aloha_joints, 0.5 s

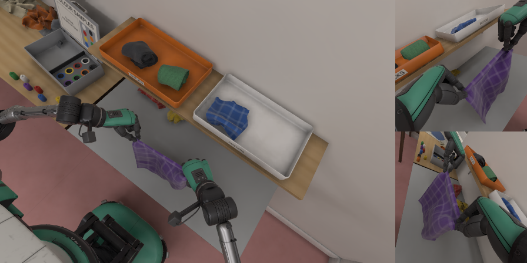R joints 116 69 -92 119 108 -54 -9, 464 -133 295, 8 12 -99, 53 84 14, 0, tips 15 39 125, 17 53 126, 7 45 63, -10 43 56, -22 41 51. L joints 71 57 -44 126 76 -71 46, 460 85 292, -4 -36 -93, -92 38 -10, 0, tips 16 -40 125, 17 -52 126, 7 -45 62, -10 -43 56, -22 -42 51. Torso joints 221. Base. Camera 322 -179 978, 38 15 -91, 58 -81 11
[1.231, 1.001, -0.769, 2.205, 1.329, -1.243, 0.797, 0.00, 0.016, -0.040, 0.125, 0.017, -0.052, 0.126, 0.007, -0.045, 0.062, -0.010, -0.043, 0.056, -0.022, -0.042, 0.051, 2.018, 1.208, -1.605, 2.081, 1.882, -0.945, -0.150, 0.00, 0.015, 0.039, 0.125, 0.017, 0.053, 0.126, 0.007, 0.045, 0.063, -0.010, 0.043, 0.056, -0.022, 0.041, 0.051, 0.221, 0.000, 0.000, 0.000]

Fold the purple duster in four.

[1.206, 1.017, -0.770, 2.224, 1.310, -1.218, 0.798, 0.00, 0.019, -0.071, 0.110, 0.023, -0.022, 0.109, 0.007, -0.045, 0.062, -0.011, -0.043, 0.056, -0.022, -0.042, 0.051, 2.006, 1.230, -1.614, 2.110, 1.849, -0.917, -0.122, 0.00, 0.019, 0.070, 0.110, 0.022, 0.022, 0.109, 0.007, 0.045, 0.063, -0.010, 0.043, 0.056, -0.021, 0.041, 0.051, 0.221, 0.000, 0.000, 0.000]
